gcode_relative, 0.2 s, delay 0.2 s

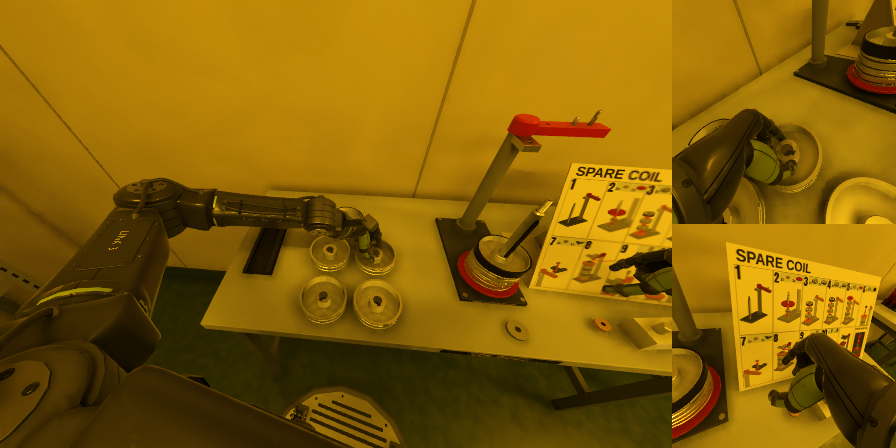R 477 -422 134, 27 31 -91, 88 -47 10, 29, tips 15 16 124, 15 77 126, 6 43 74, -10 41 66, -22 40 59. L 483 33 28, -11 -41 -91, -97 25 0, 16, tips 15 -26 124, 15 -70 125, 7 -43 68, -10 -40 60, -21 -40 55. Base. Head 17 45. Camera 98 23 513, 67 21 -71, 30 -95 0

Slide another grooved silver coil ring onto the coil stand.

T1 G91 G1 X0.0 Y0.0 Z0.0 A0.0 B0.0 C0.0 S28.7
T2 G91 G1 X0.5 Y0.1 Z11.9 A0.0 B0.0 C0.0 S0.9
